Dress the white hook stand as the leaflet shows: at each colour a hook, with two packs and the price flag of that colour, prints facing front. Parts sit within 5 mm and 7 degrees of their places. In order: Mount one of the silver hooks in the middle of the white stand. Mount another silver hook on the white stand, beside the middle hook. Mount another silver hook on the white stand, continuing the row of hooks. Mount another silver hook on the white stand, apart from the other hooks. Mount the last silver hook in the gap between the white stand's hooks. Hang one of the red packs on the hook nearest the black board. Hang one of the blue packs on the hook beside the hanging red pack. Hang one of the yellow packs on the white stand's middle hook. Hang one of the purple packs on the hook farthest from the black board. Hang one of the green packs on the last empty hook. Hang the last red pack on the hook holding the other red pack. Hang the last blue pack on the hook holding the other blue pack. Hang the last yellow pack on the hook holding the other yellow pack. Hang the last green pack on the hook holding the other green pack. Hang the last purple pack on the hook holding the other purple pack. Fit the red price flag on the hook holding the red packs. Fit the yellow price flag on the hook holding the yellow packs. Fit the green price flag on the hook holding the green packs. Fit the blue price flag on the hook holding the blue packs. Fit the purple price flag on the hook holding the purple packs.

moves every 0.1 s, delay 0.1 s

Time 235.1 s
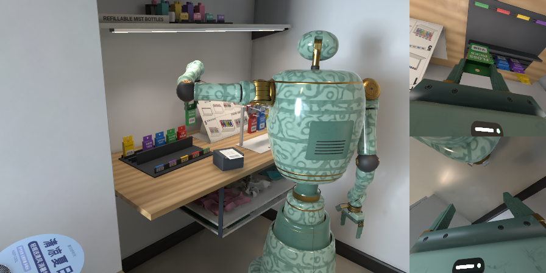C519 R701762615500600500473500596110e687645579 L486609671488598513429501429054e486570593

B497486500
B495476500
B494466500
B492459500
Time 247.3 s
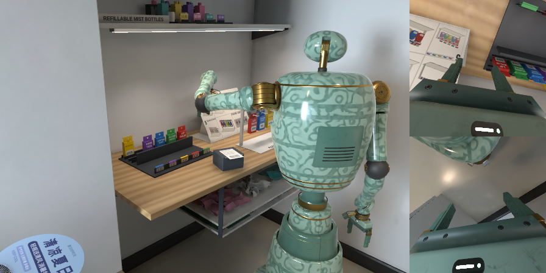C519 R700762596500600500473500596110e687645561 L501625698487598512431500428066e502590621

B493541500
B494537500
B495532500
B495526500
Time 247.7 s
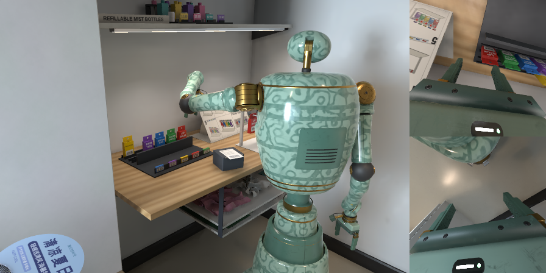C519 R683762592500600500473500596110e669645556 L483625693488598512431500428066e485590617

B496520500
B498513500
B499506500
hold
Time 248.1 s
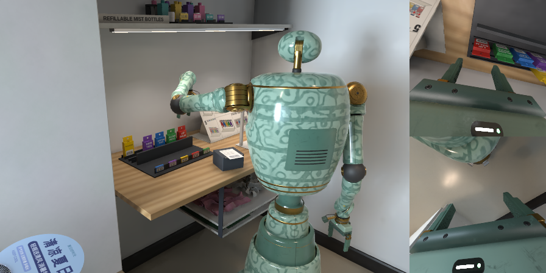C519 R674762589500600500473500596110e661645554 L474625690488598512431500428066e476590614

hold
hold
hold
L499504500
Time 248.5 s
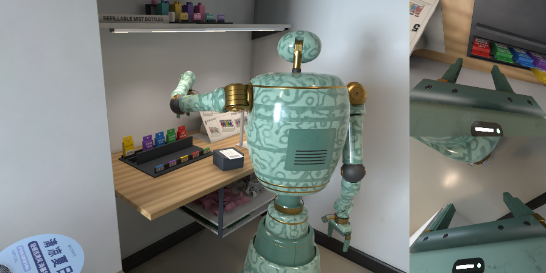C519 R674762589500600500473500596110e660645554 L474625691487598512431500428066e476590614

L498508499
L495516499
L493521499
L495519499
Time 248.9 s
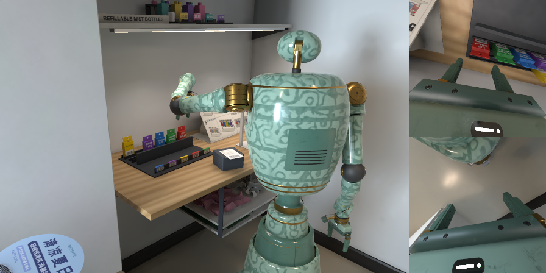C519 R674762589500600500473500596110e660645554 L473629690487598512431500427066e476591613

L497513499
L498506500
L499502500
hold
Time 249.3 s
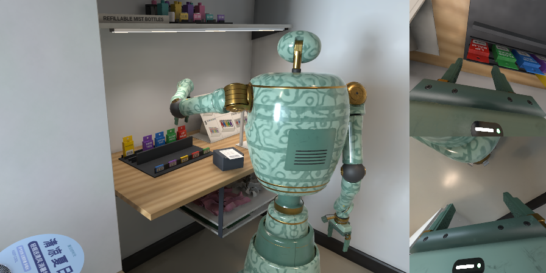C519 R674762589500600500473500596110e660645554 L471635690487598512431500428066e476594612

L500500499
hold
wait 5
L499499500
hold
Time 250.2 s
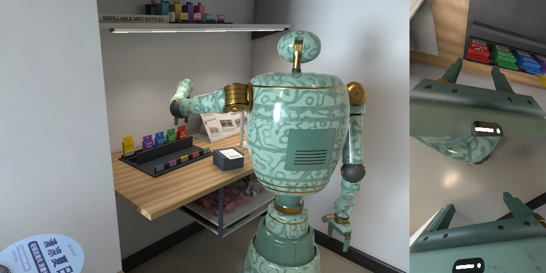C519 R674762589500600500473500596110e660645554 L471635690487598512431500428066e476594612

L500500500
hold
hold
L501503499500501500500
L502508499
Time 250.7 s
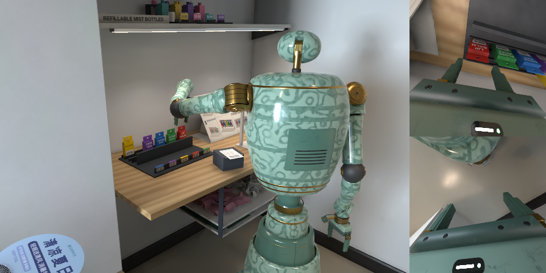C519 R674762589500600500473500596110e660645554 L471635690487598512431500427066e476594612

L502515499501501501500
L502520499
L501519499
L500514500
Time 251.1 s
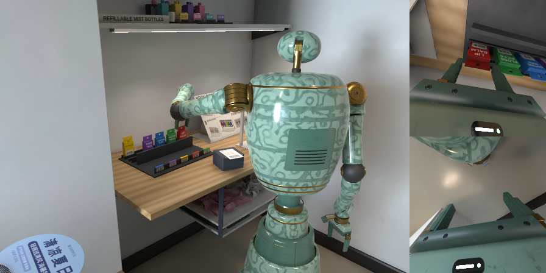C519 R674762589500600500473500596110e660645554 L472641690487598513430500428066e476597611

L500508500
hold
hold
L500500500500500500481
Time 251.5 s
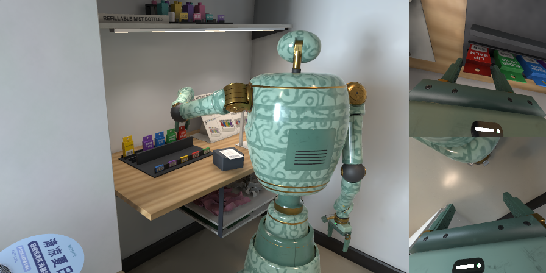C519 R674762589500600500473500596110e660645554 L472646690487598513430500428066e477599611

hold
hold
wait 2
L500500499500500500490
hold
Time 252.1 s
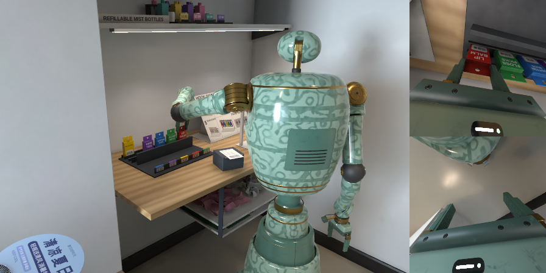C519 R674762589500600500473500596110e660645554 L472646690487598513430500428055e477599611

hold
L500493500
L501485500
L502472500
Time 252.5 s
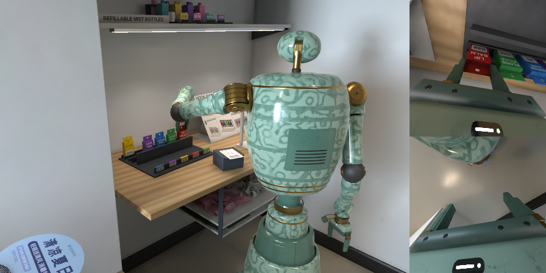C519 R674762589500600500473500596110e660645554 L472645690487598513430500428054e476598611

L505461498
L515456495
L527458492
L539467489
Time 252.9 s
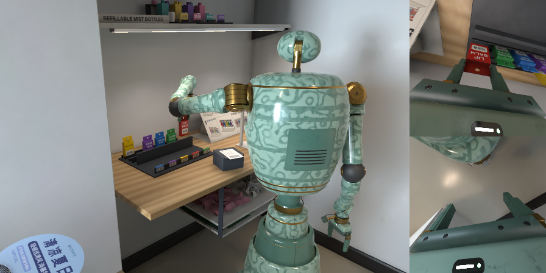C519 R674762589500600500473500596110e660645554 L476628689487598514430500428054e475592611

L547477487499501499500
L551487486
L553492485
L554495484
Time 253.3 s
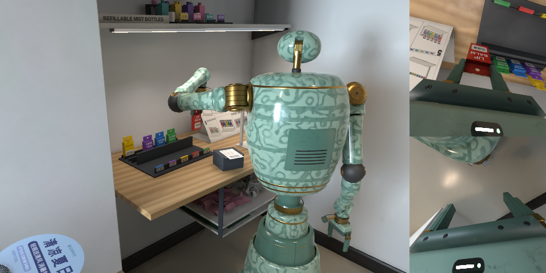C519 R674762589500600500473500596110e660645554 L496619683487598514430500429054e474587612

L555495484e509494514
L555495484
L554495485
L554495485499501499500
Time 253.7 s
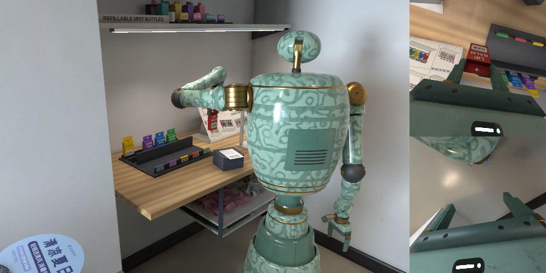C519 R674762589500600500473500596110e660645554 L519617676487598513430500429054e477584618

L554494484e518480522
L554494484e521473523
L554495485e525474524
L554495485e530473524
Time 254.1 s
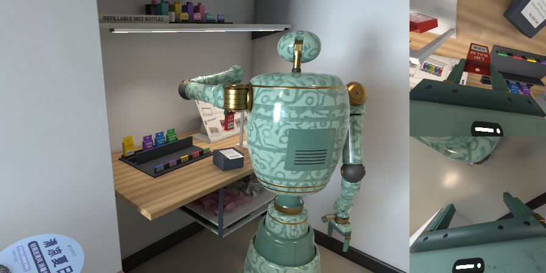C519 R674762589500600500473500596110e660645554 L539615670487598513429500430054e485575627

L554496487e536472524
L555497492500501499500e541472523
L555501499e546478522
L553505510500501499500
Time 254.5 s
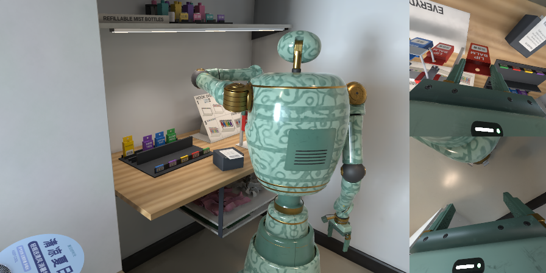C519 R674762589500600500473500596110e660645554 L565614665487598513429500430054e500563637

L550509519
L543512527
L535513529
L523510523501501499500
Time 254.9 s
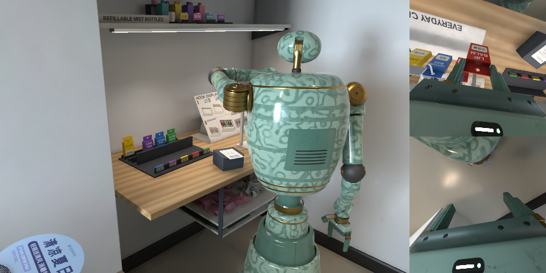C519 R674762589500600500473500596110e660645554 L582617672487599512428499430054e520562645

L513507515
L506503509
L503502504
hold
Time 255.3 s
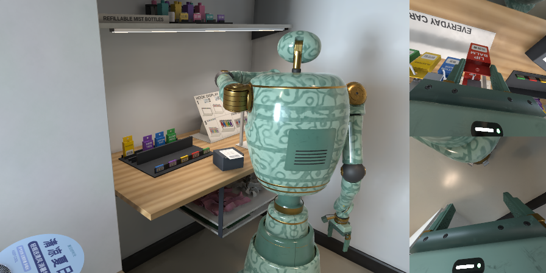C519 R674762589500600500473500596110e660645554 L589620679488599512428500431054e528566646

L501500501
hold
hold
hold
L497501501
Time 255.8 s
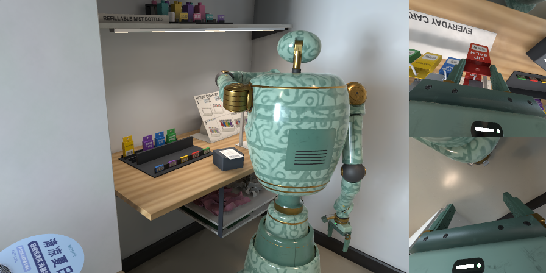C519 R674762589500600500473500596110e660645554 L590621680488599513428500431054e529566646

L495504504
L491508508500500501500
L487510512501500501500e495512500
L486509513e492513499
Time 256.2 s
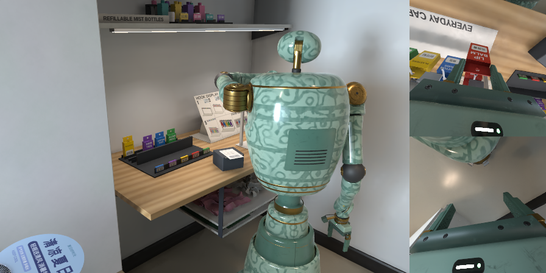C519 R674762589500600500473500596110e660645554 L587623682487598513428500431054e528568646

L487507512
L489506511
L489505511
L490504509
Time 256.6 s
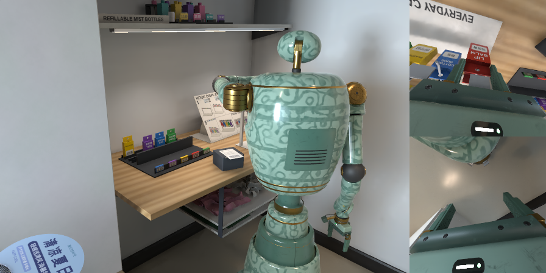C519 R674762589500600500473500596110e660645554 L582626688487598513428500431054e525572646

L493502507
L496500504
hold
hold
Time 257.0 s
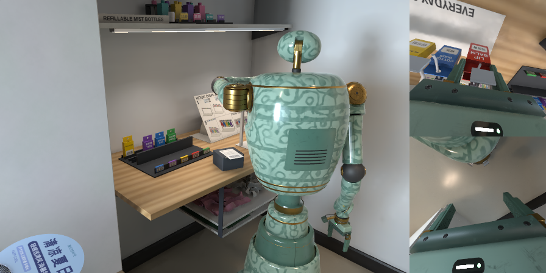C519 R674762589500600500473500596110e660645554 L579627691488598513428500431054e524573646

hold
L500500500500500500512
hold
hold
hold
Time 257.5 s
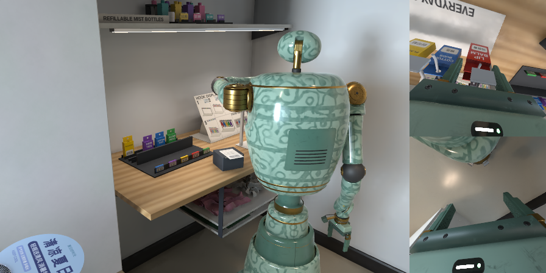C519 R674762589500600500473500596110e660645554 L579627691487598513428500431066e524573646

L500496499
L500490500
L500478500
L500464499
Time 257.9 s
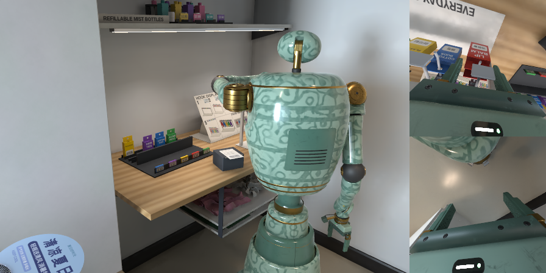C519 R674762589500600500473500596110e660645554 L579624691487598513428500431066e524572646

L495455498
L485454497
L470462494
L454476490499499500500e460488487
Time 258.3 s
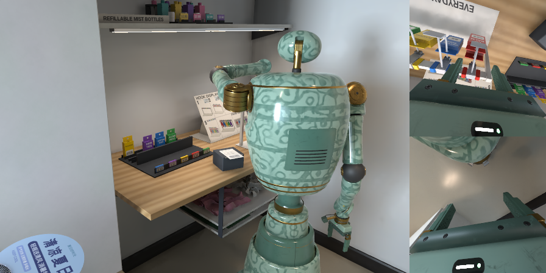C519 R674762589500600500473500596110e660645554 L575606690488598514427501431066e522561645

L443492487e449500482
L437504486e446508478
L435510485e447512474
L435512485499499501500e450514470
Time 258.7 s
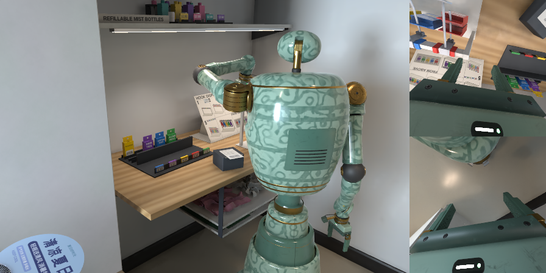C519 R674762589500600500473500596110e660645554 L554603685488598514428501431066e502559638

L435513485e453515466
L435513485499499500500e457515463
L435513485e461515461
L435512485e466514460
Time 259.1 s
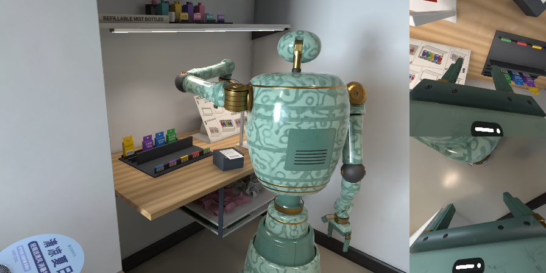C519 R674762589500600500473500596110e660645554 L523609679488598513429501430066e481565623

L436512485e471513460
L436512485499499501500
L436512485
L436511485500499500500
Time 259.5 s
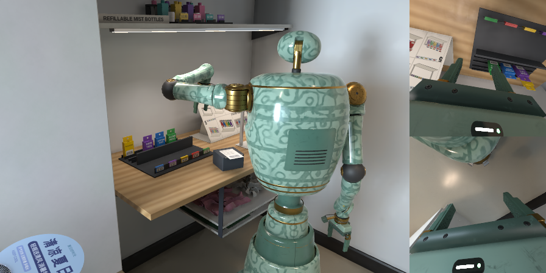C519 R674762589500600500473500596110e660645553 L496614673488598512429500429066e468571606

L436511485
L437511485500499501500
L437513485500499501500
L438515486
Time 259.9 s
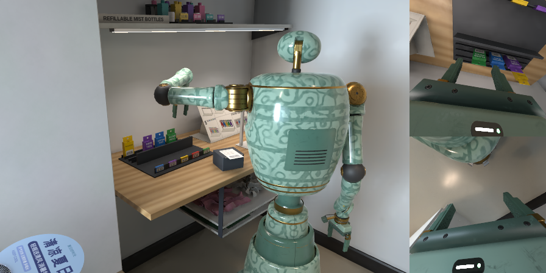C519 R674762589500600500473500596110e660645553 L468619667488598512430500429066e462573591

L444521487500499500500
L455527490
L470528493
L485523497
